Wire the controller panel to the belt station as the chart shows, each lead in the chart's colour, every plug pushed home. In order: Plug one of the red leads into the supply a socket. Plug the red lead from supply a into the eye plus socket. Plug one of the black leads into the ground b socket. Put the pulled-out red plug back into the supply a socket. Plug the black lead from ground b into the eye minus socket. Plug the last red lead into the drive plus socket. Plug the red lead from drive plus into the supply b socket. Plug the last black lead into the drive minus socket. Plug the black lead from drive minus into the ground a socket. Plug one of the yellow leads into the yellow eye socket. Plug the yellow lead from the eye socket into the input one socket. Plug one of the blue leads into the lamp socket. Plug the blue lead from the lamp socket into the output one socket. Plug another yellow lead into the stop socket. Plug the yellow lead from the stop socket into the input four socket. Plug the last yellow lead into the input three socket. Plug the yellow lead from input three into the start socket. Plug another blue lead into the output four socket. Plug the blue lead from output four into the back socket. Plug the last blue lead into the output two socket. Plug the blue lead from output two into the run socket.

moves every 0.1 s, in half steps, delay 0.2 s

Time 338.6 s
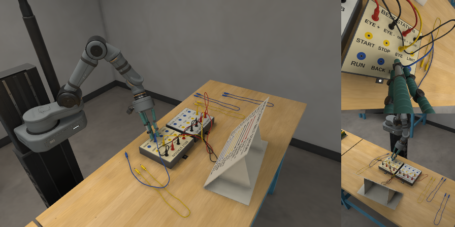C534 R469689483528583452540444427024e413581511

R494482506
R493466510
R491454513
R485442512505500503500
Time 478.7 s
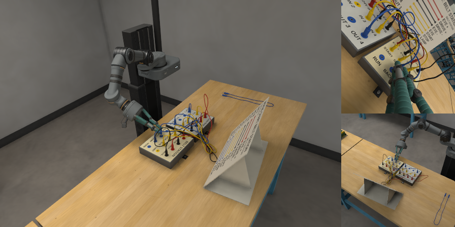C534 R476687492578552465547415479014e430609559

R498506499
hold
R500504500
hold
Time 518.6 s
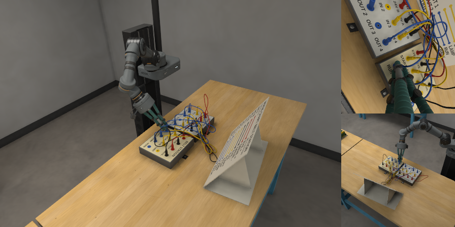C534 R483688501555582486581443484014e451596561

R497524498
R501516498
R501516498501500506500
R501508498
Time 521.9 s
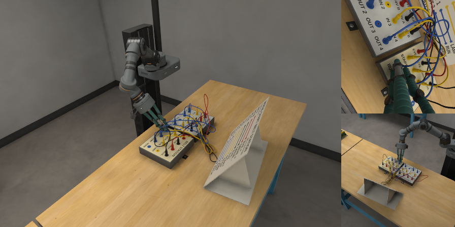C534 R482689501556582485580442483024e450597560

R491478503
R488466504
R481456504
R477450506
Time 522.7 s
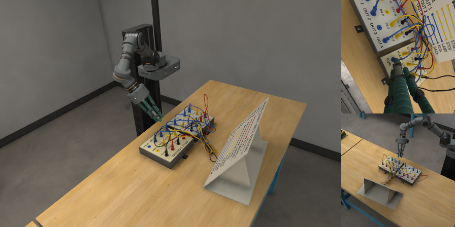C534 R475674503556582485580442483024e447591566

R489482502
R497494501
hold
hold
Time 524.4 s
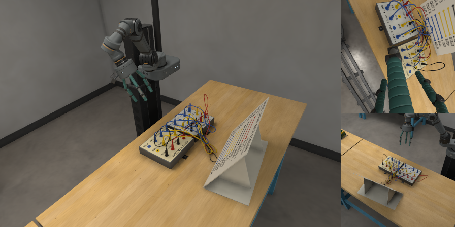C534 R458650517544589488587454482106e444578581

hold
hold
hold
hold
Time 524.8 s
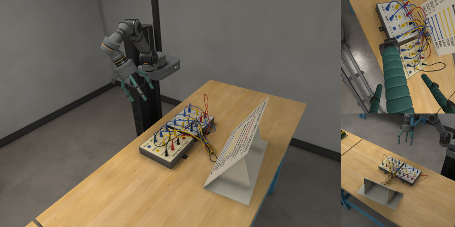C534 R458650517544589488587454482128e444578581

hold
hold
hold
hold
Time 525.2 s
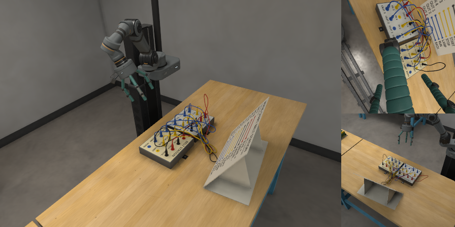C534 R458650517544589488587454482128e444578581

hold
hold
hold
hold
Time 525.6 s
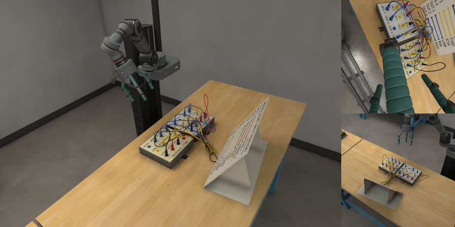C534 R458650517544589488587454482128e444578581

done
